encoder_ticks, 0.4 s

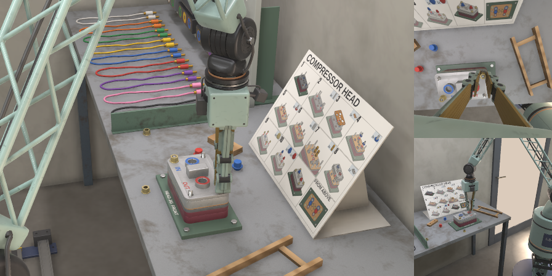R joints 90 33 116 0 31 52, 27 -677 107, 0 0 -100, -61 79 0, 19. Torso joints 99. Base. Camera -591 392 930, 45 -74 -50, -84 -54 3
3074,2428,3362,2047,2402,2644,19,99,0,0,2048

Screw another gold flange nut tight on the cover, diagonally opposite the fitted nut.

3074,2428,3362,2046,2402,2880,11,99,0,0,2048
